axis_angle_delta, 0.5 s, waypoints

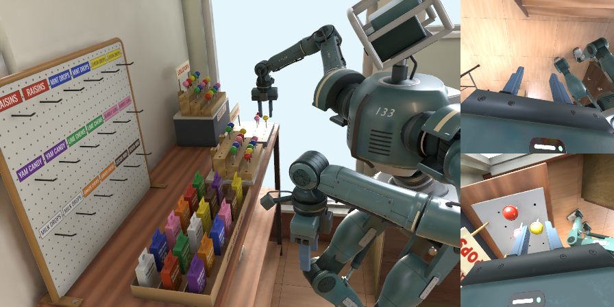R 97 -690 89, -1 1 -100, -82 57 1, 33. L 436 217 124, 0 0 -100, -72 -69 0, 53. Base. Camera 775 756 686, -29 -85 -44, -93 36 -9

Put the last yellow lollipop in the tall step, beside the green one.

right position: 0.0 0.1 -1.6; rotation: 0.00 -0.05 1.00 0.3
base: 0.0 0.0 0.0
